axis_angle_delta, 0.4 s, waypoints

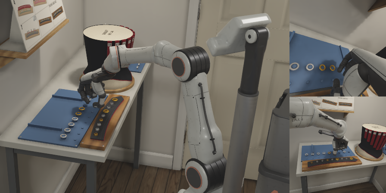R 678 -264 32, -1 0 -100, 96 -27 -1, 12, tips 24 43 154, 25 91 157, 9 61 106, -14 58 93, -30 56 84. Base. Camera -259 1199 955, 38 -81 -45, -89 -45 6

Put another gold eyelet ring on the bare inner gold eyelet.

position: 4.1 1.0 -0.8; rotation: -0.16 -0.99 0.00 0.5; gripper: 1.2; thumb: 0.0 0.1 0.0; index: -0.1 -0.1 0.0; middle: 0.0 0.0 0.0; ring: 0.0 -0.1 0.1; little: 0.1 -0.1 0.0
base: 0.0 0.0 0.0
